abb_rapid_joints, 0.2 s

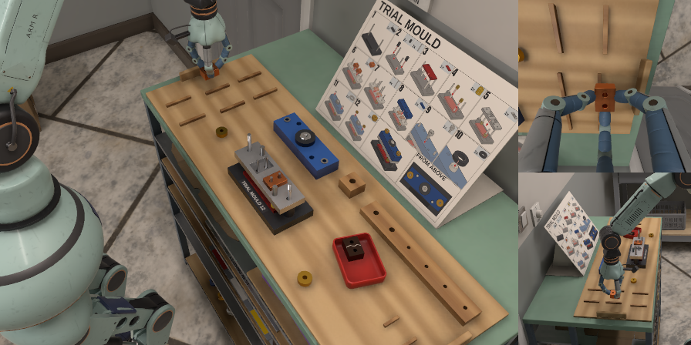R joints 1 27 99 0 45 -42, 494 -12 79, 1 0 -100, 76 65 0, 28, tips 0 -23 146, 20 12 145, -17 10 145. Torso joints 267. Base. Camera -225 -749 848, 51 42 -75, 62 -79 -2
MoveAbsJ [1.4,26.8,99.4,0.2,45.0,-41.8], vmax, fine, tool0;
g_MoveTo 28.0;
Set_thumb [0.0,-22.6,145.9];
Set_index [20.3,12.2,145.4];
Set_middle [-16.7,10.4,144.7];
Set_torso [266.7];
Set_base [0.0,0.0,0.0];

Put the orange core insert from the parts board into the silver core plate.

MoveAbsJ [6.0,22.7,102.8,1.2,45.9,-47.1], vmax, fine, tool0;
g_MoveTo 12.7;
Set_thumb [0.0,-4.6,136.9];
Set_index [0.3,-3.7,132.4];
Set_middle [0.3,0.4,135.7];
Set_base [0.0,0.2,0.0];
